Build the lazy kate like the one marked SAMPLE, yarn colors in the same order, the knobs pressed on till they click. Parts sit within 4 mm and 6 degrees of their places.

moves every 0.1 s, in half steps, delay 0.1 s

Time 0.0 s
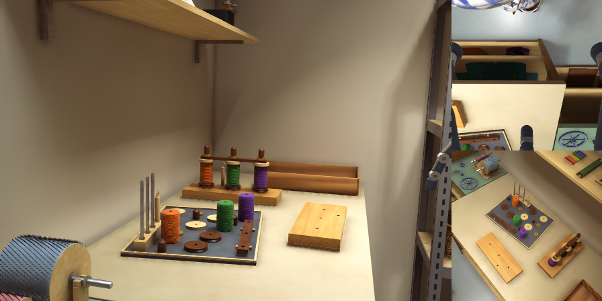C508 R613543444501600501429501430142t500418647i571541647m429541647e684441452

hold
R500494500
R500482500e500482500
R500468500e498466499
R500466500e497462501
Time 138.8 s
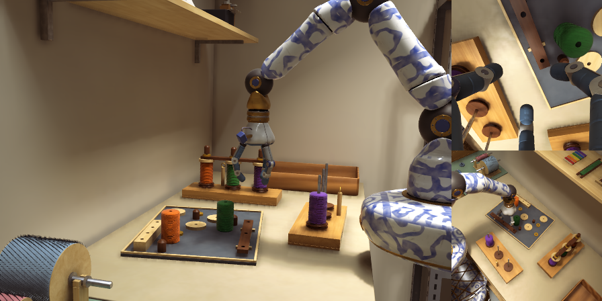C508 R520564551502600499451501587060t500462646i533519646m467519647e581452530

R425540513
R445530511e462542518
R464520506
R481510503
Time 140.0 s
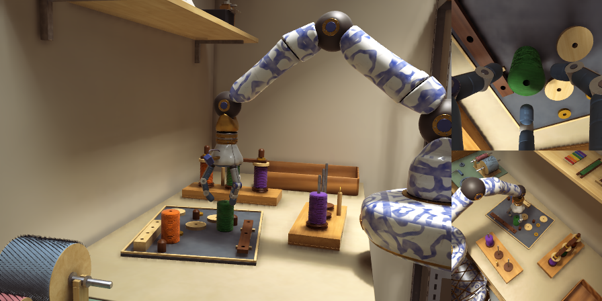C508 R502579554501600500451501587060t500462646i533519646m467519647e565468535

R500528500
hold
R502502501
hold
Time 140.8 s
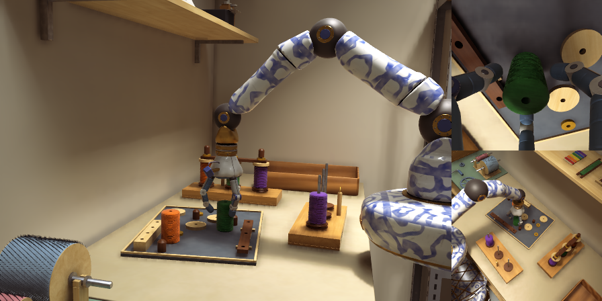C508 R502586554501600500451500587060t500462646i533519646m467519647e562471536

hold
Rt500504500i496498500m504498500
Rt500504500i496498500m504498500
Rt500504500i496498500m504497500
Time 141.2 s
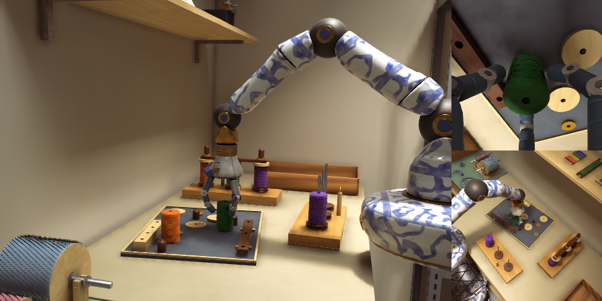C508 R502586554501600500451500587052t500466646i529517646m471517647e562471536

Rt500504500i496498500m504497500
Rt500504500i496498500m504497500
Rt500499500i496498500m501500500
Rt500502500i497498499m504498499
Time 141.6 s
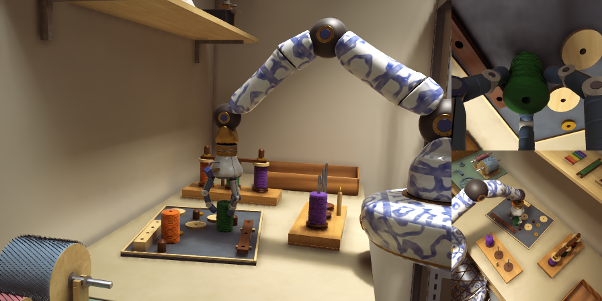C508 R502586554501600500451500587044t500470646i526515647m474515647e562471536

Rt500506498i492495497m510495496
Rt500511497i487493495m515492494
R500496500t500511496i487493494
R500480500
R504460500
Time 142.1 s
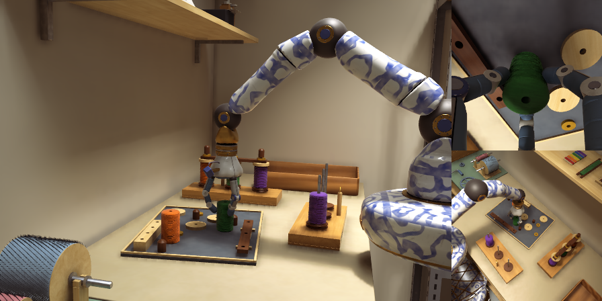C508 R502586554501600500451500587041t500471646i524514646m475514646e562471536

R523440503i488493495
R544430508
R567430512
R581436516
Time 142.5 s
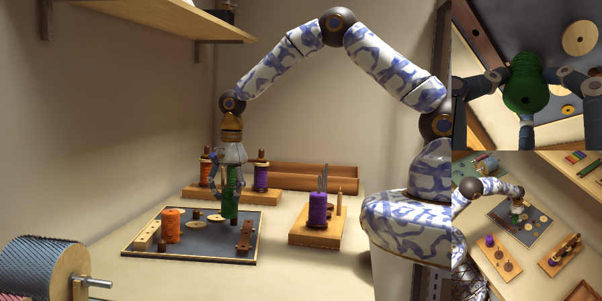C508 R507575555500600500451500587041t500471646i524514646m475514646e569463535

R587440516
R589442515
R589442515
R589442517
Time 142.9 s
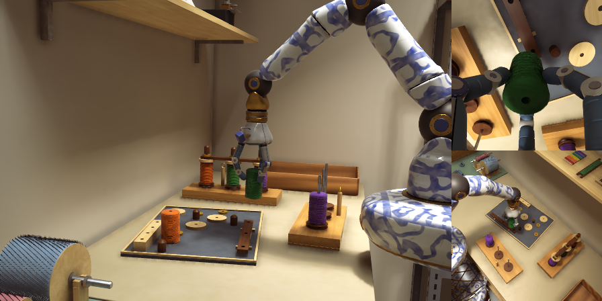C508 R524562558500600500451500587041t500471646i524514646m475514646e584450532

R589442517
R589442517
R589442517m513491495
R589442517
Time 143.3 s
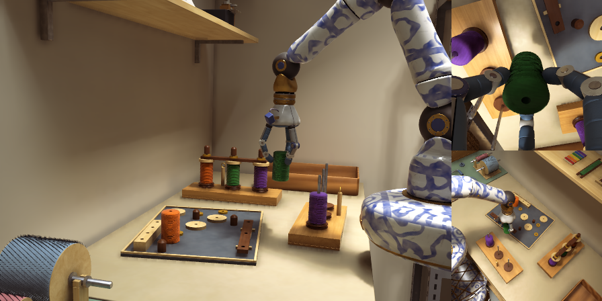C508 R543550562500600500451500587041t500471646i524514646m475514646e600441525

R587442516
R585446515
R577468514501500498500
R566494514
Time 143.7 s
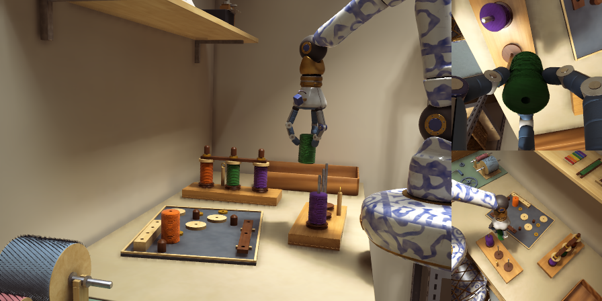C508 R561538565500600500451500587041t500471646i524514646m475514646e613436516

R546512509
R526518505
R510512502
hold
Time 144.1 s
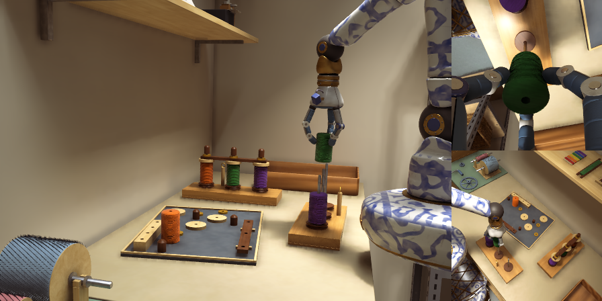C508 R571539567500600500451500587041t500471646i524514646m475514646e617435513

R500500500
hold
R500502500
R499510502
R499518502499500497500
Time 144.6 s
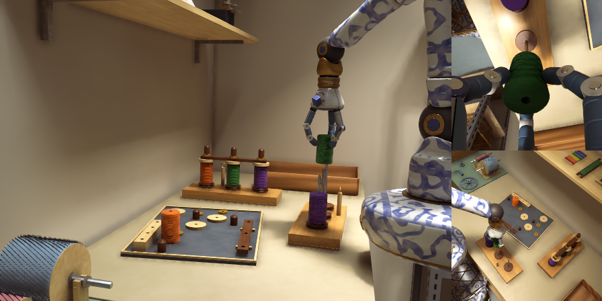C508 R571539567501600500451500587041t500471646i524514646m475514646e617436513

R499518502
R499516502
R500512500
R500510500
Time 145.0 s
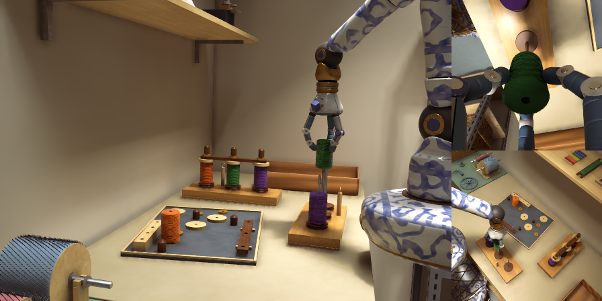C508 R571543567502600500451501587041t500471646i524514646m475514646e615436516

R500506500
hold
hold
R500520500
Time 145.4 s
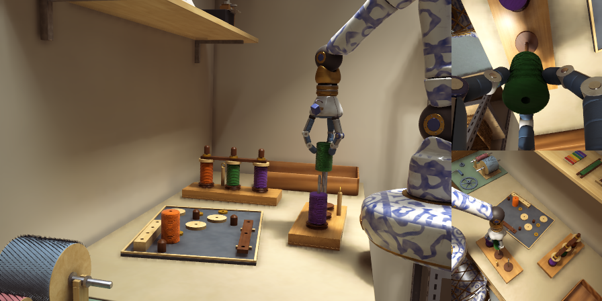C508 R571545567502600500451501587041t500471646i524514646m475514646e614436516

R500542500
R499560502
R499566502
R502570501
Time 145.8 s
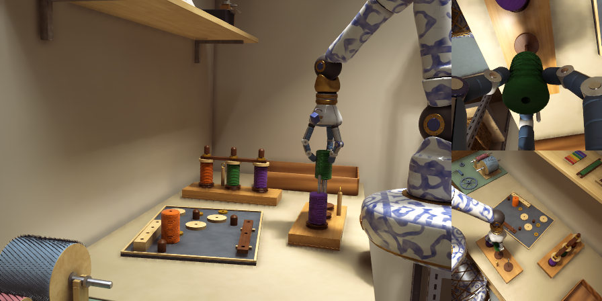C508 R571554567502600500451501587041t500471646i524514646m475514646e610438522

R500570500
R500570500e473522547
R500566500
R502550501
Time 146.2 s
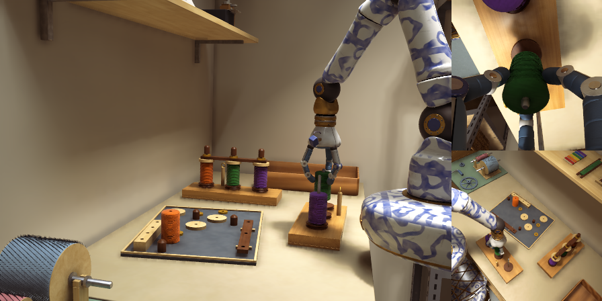C508 R571568567502600499451501587041t500471646i524514646m475514646e605441530

R500532500
R500516500
hold
hold
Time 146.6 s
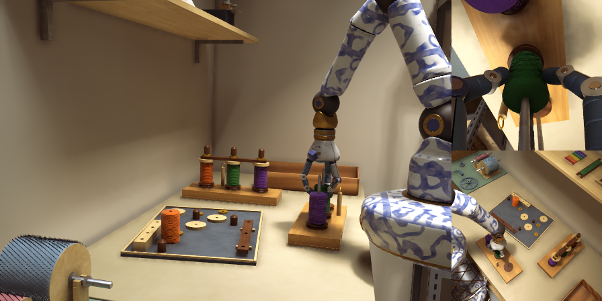C508 R571575567502600499451501587041t500471646i524514646m475514646e601444535

hold
R500500500t500505498i494496498m507496497
Rt500500501i499500500m501500500
Rt500499500i501501500m499500500
Rt500499500i501501500m499501500
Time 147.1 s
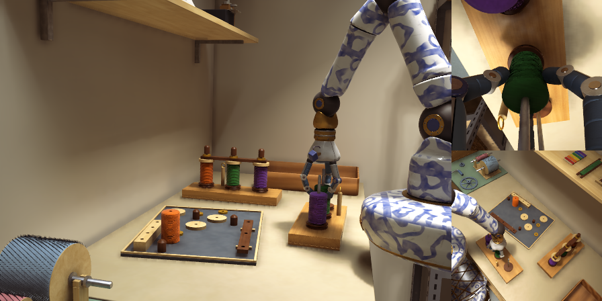C508 R571575567502600500451501587043t500470647i525514646m475514647e601444535

Rt500498500i502501500m498501500
Rt500497500i502501500m498501500
Rt500493500i506504500m493504500
Rt500494500m494504500
Rt500496500i505503500
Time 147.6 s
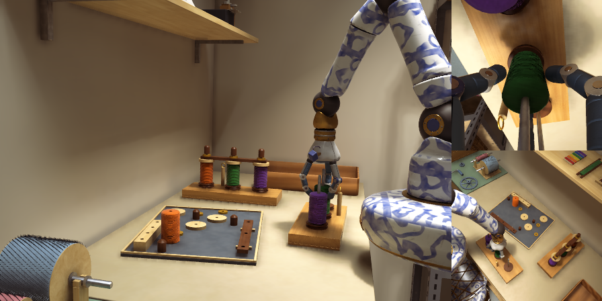C508 R571575567502600500451501587053t500464646i529517646m470517647e601444535

Rt500499500
R500488500
R500466500
R498436499
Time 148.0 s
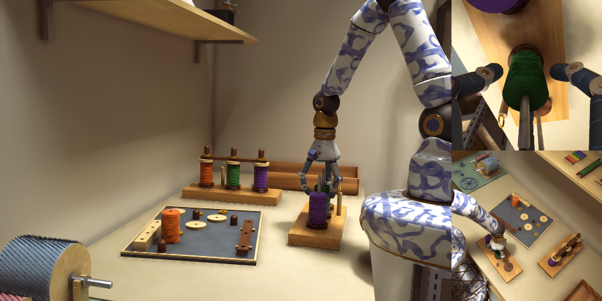C508 R571574567502600500451501587060t500462646i532519646m467519647e601444534

R496410498
R484400493
R463402484498502499500
R437426475498506499500
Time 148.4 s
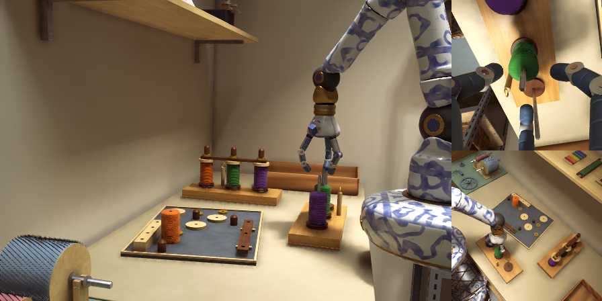C508 R569555567501600500451501587060t500462646i532519646m467519647e609439524

R411460468498508499500
R397494461498508499500
R393516460499506502500
R397528461499506502500
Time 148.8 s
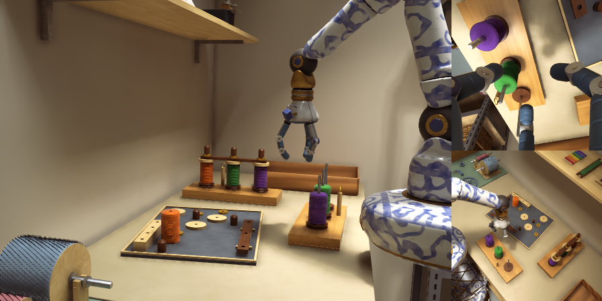C508 R551549560502600499456502590060t500462646i532519646m467519647e606439521

R397530461499508502500
R395532461499508502500
R397532461501508503500
R395532461501508503500
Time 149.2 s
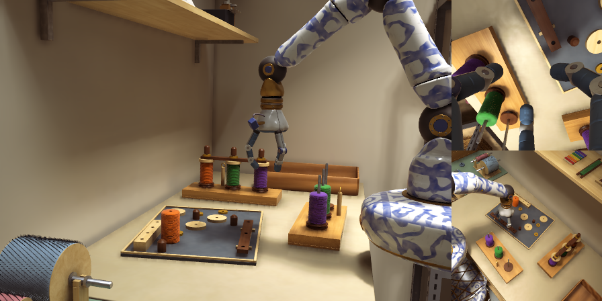C508 R529555552502600499460502592060t500462646i533519646m467519647e592444526

R397530461499506502500
R397530461499506502500
R398532464501508503500
R394532462501508503500
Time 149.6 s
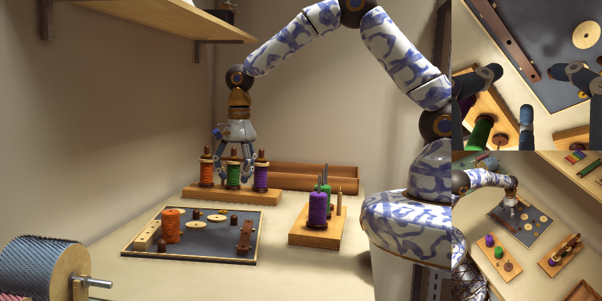C508 R508561544502600499465501594060t500462646i533519646m467519647e576454527

R395532461499508502500
R397532461499506502500e432574492
R397532461500506504500e431582487
R404530465500506504500e437584483
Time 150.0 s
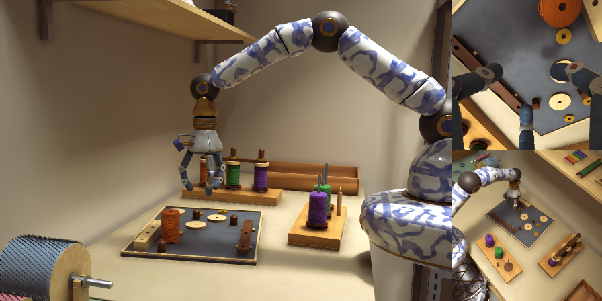C508 R486568535502600499470501595060t500462646i533519646m467519647e560469525

R415526469501506503500
R432520475501506503500
R454514484
R475508491
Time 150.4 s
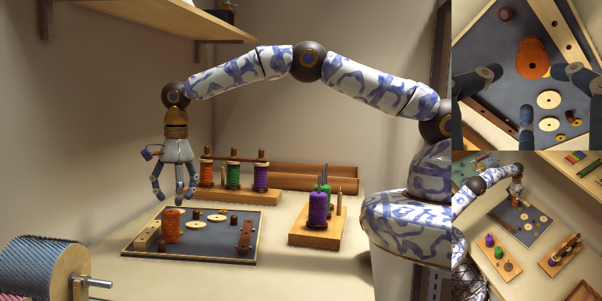C508 R470573529501600500475501597060t500462646i533519646m467519647e548486521

R490504498
hold
hold
hold
R500516500
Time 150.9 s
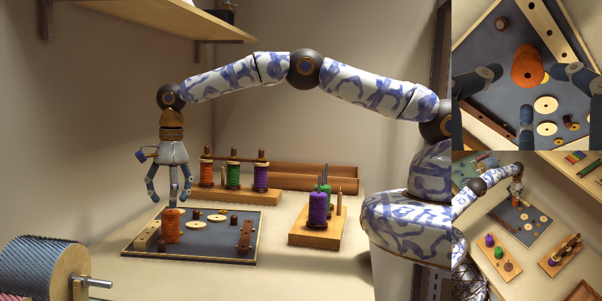C508 R468574529500600500475500597060t500462646i533519646m467519647e546491520

R499532502
R497548501
R497550501
R499542502
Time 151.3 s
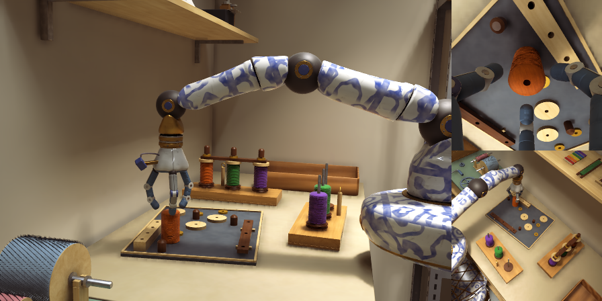C508 R467581529501600500475500597060t500462646i533519646m467519647e544495520

R501526503
R502512501
R500504500
hold
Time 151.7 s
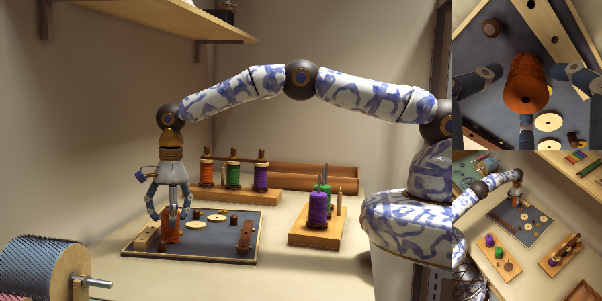C508 R467586529501600500475500597060t500462646i533519646m467519647e544497520

hold
Rt500503500i498499500m503499500
Rt500505500i496498500m505497500
hold
Rt500505500i496498500m505497500
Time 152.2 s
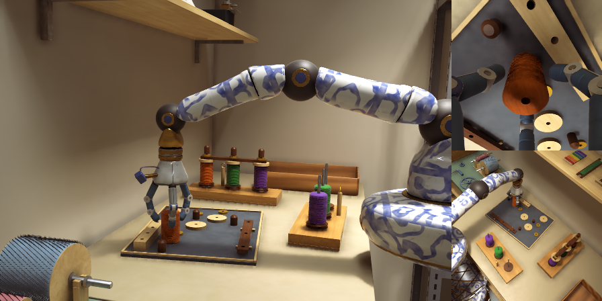C508 R467586529500600500475500597054t500465646i530518646m470518647e544497520

Rt500505500i497498500m505497500
Rt500505500i497498500m505497500
Rt500505500i497498500m505497500
Rt500499500i497498501m500500499
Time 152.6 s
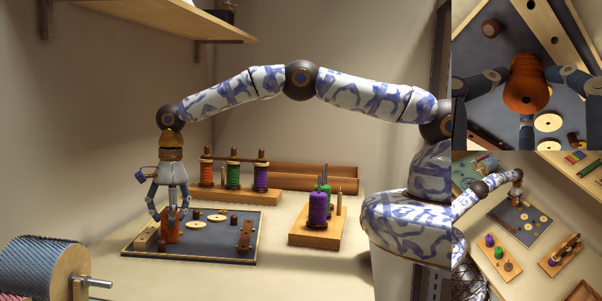C508 R467586529500600500475500597045t500470647i527516646m474515647e544497520

Rt500499500i497498501
Rt500503499i498499499m505496498
Rt500509498i494496497m511493497
Rt500513496i488493495m516491495
